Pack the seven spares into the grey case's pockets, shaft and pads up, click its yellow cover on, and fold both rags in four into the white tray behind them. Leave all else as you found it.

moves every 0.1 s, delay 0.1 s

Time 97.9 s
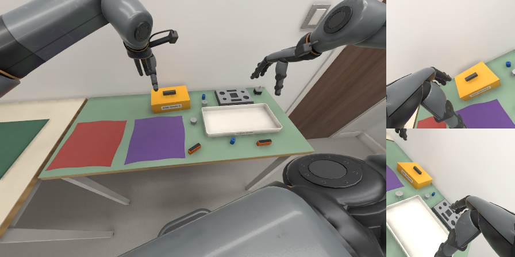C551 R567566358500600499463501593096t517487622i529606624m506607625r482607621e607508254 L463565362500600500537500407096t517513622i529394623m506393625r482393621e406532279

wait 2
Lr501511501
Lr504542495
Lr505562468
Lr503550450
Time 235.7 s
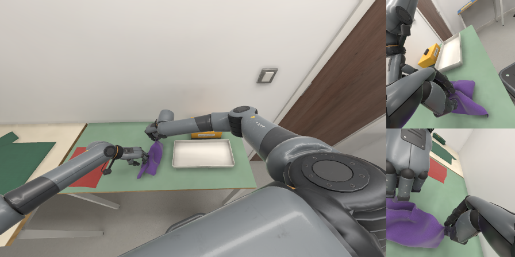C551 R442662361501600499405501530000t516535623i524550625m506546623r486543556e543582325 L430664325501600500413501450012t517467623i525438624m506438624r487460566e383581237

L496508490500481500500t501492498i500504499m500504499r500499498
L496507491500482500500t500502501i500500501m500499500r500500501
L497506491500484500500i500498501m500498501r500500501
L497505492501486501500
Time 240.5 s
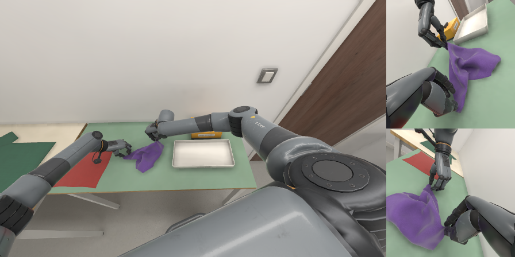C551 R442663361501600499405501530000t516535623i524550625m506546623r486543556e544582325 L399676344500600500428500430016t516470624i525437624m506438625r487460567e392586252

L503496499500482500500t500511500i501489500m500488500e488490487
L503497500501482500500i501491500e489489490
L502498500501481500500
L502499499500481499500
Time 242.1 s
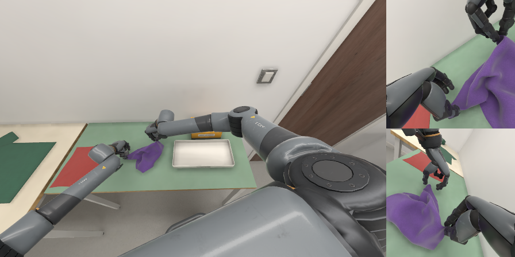C551 R442663361501600499405501530000t516535623i524550625m506546623r486543556e544582325 L402672344501600502523501403039t516481624i526425625m506425625r487460567e393597233

hold
hold
hold
L503504501
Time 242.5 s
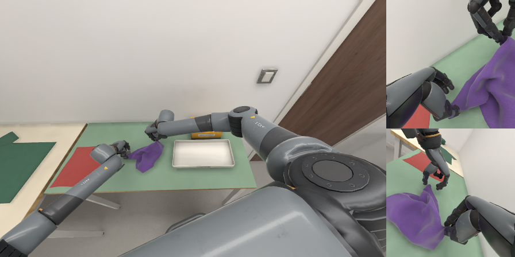C551 R442663361501600499405501530000t516535623i524550625m506546623r486543556e544582325 L402672344501600502527501404039t516481624i526425625m506425625r487460567e393598233

L505509502499501500500
L504513501
L502514501
L500514499
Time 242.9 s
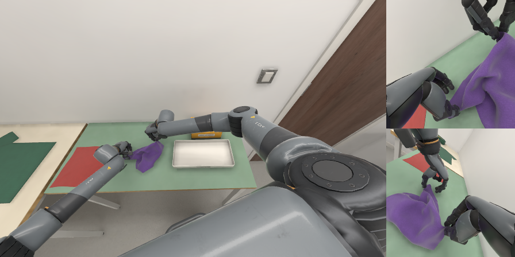C551 R442663361501600499405501530000t516535623i524550625m506546623r486543556e543582325 L404676344501600501526500403039t516481624i526425625m506425625r487460567e395600235

L500510499
L500507500
L500505500
hold
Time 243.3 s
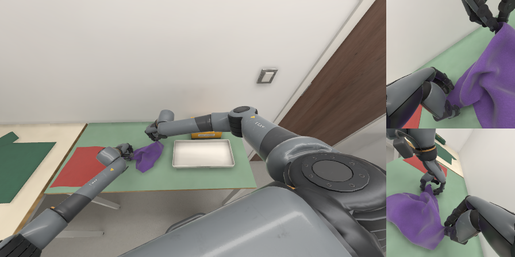C551 R442663361501600499405501530000t516535623i524550625m506546623r486543556e544582325 L404680344501600501526500403039t516481624i526425625m506425625r487460567e397602236

hold
L500503500t501494500i500502501m500503500
L500504500t501492500i500504501m500505500
Li500505500m500505500
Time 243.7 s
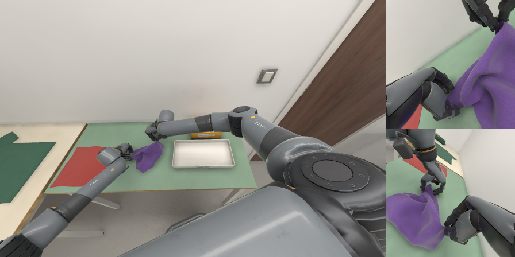C551 R442662361501600499405501530000t516535623i524550625m506546623r486543556e543582326 L404680344501600501526501403038t516480624i526426625m506426625r487460567e397602236

Lt500494500i499506500m500505500
Lt500495500i499507500m500505500
Lt500494500i499506500m500505500
Lt500494500i499507500m500505500
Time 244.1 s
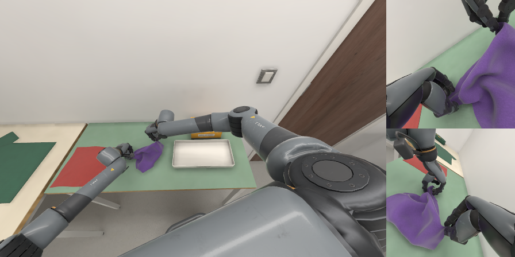C551 R442662361501600499405501530000t516535623i524550625m506546623r486543556e543582326 L404680345501600502526501403021t517471624i525433625m506433625r487460567e397602236

Lt500494500i499507500m500505500
Lt500493499i499507499m500506499
Lt500493499i499507499m500506499
Lt500493499i499506500m500505500
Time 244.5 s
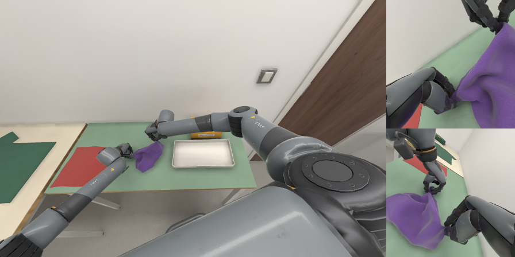C551 R442662361501600499405501530000t516535623i524550625m506546623r486543556e543582326 L404680345501600502526501403008t517465624i525441625m506440624r487460567e397602236

Li500505500m500504500
Lt500494500i499506500m500505500
Lt500494499i499507499m500506499
Lt500498499i499507498m500506499
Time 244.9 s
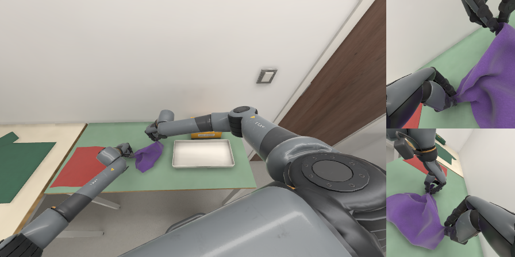C551 R442662361501600499405501530000t516535623i524550625m506546623r486543556e543582326 L404680345501600502526501403002t516463625i524446626m506443625r487460567e397602236

Lt501494499i500504499m500502499
Lt502483495i499508497m500506497r500500499
Lt504471489i499514494m500511494r500500497
Lt505465483i498518492m500515491
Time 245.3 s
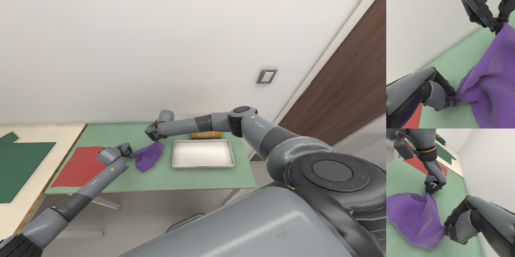C551 R442662361501600499405501530000t516535623i524550625m506546623r486543556e543582326 L404680345501600501526501403000t516463625i524447626m506444625r487460566e397602236

Lr500500497
Lt505466484m500515492r500500497
Lr500500497
Lr500500497
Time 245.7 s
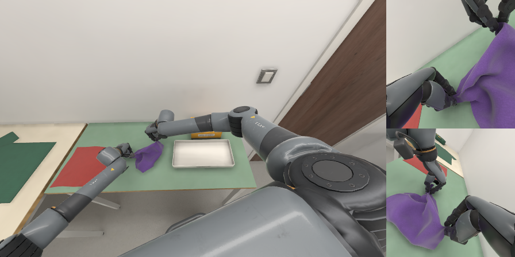C551 R442662361501600499405501530000t516535623i524550625m506546623r486543556e543582326 L404680345501600501526501403000t516462625i524447626m506445625r487460563e397602236

Lr500500497
R500499501 L500503499
R500490500500501500500 L500494498r500499498
R500482498500503500500 L499483497
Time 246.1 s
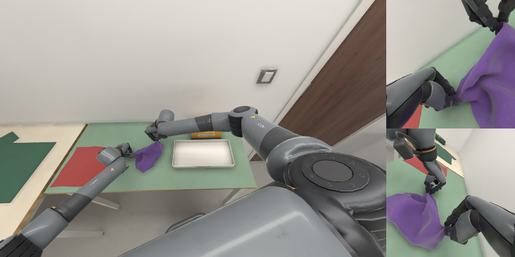C551 R442662361501600499405501530000t516535623i524550625m506546623r486543556e543582326 L404680345501600501526501403000t516462625i524447626m506445625r487460559e397602236

R501482493500507500500 L498473494500502500500r500499499e485486492
R503486488500512500500 L499471490500503500500r500499499e482483489
R503490485500515500500 L499472489500503500500r500499499
R503492486500515500500 L499474489500503500500r500499499
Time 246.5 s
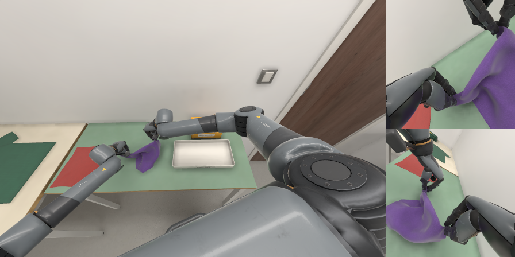C551 R443655357501600499410501543000t516535623i524550625m506546623r486543556e548582326 L403669341501600501523501403000t516462625i524446626m506446625r487458557e392597232

R503492487500515500500 L498474490
R503492486500515500500 L498474490499502500500
R503491484500514500500 L498474489499503500500
R503490483501514500500e502506496 L499473487500504500500
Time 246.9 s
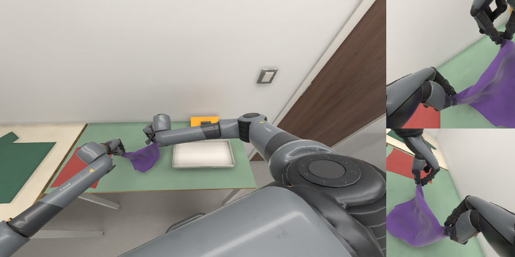C551 R444651351500600499422501562000t517535623i524550625m506546623r486543556e552587323 L403657337501600501520501402000t516462625i524446626m506446625r486457556e386591226

R504486479501515499500 L499470483500504500500
R504482473500514499500 L498469479499504500500
R503478468500512500500 L498469475499505500500
R503477466500509500500 L499471473499505500500
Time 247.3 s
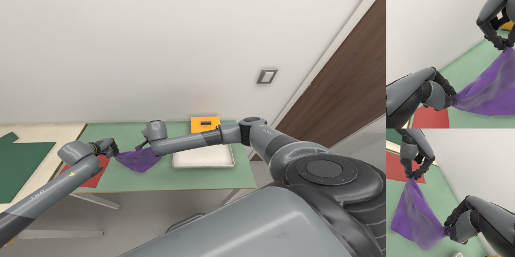C551 R446645343500600499435501576000t517535623i524550625m506546623r486543556e553590321 L402646330500600501515501401000t516462625i524446626m506446625r486457556e381582219

R503475464500507500500 L500472471500505500500e489462476
R503475464500506500500e494501500 L500475471500505499500e492461476
R502474464500505499500 L499476472499505499500
R502475465499505499500 L499476472499504500500
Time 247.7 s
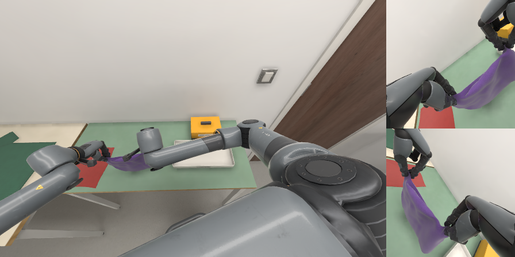C551 R448633326499600500446500584000t517535623i524550625m506546623r486543556e552592320 L402633316500600501506501400000t516462625i524446626m506446625r486457556e376567208

R502477467499505499500 L499478474499504500500
R502479470500504499500 L500480477499504500500
R501484477500503499500 L500484482500503500500
R501489484 L500489488500502500500
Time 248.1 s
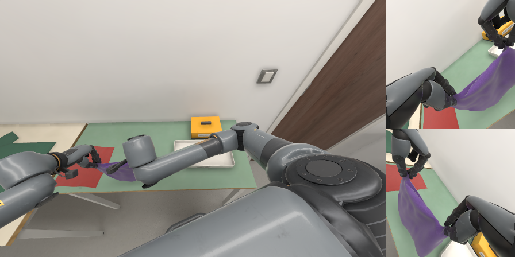C551 R449623313500600500452500588000t517535623i524550625m506546623r486543556e547594319 L402623305500600501500501400000t516462625i524446626m506446625r486457556e376548200

R501494492500501500500 L500495494
R500498498
hold
hold
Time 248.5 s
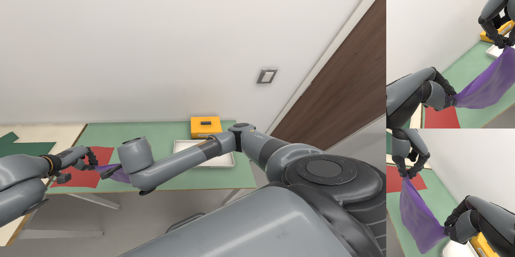C551 R449621309499600500453500588000t517535623i524550625m506546623r486543556e544595318 L402621303500600501499501400000t516462625i524446626m506446625r486457556e378540197

hold
hold
hold
hold
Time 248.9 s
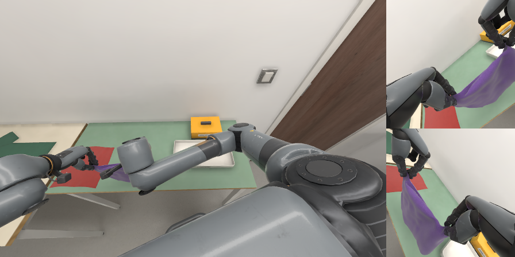C551 R449621309500600500453500588000t517535623i524550625m506546623r486543556e544595318 L402621303500600500499500400000t516462625i524446626m506446625r486457556e378540198

hold
hold
hold
hold
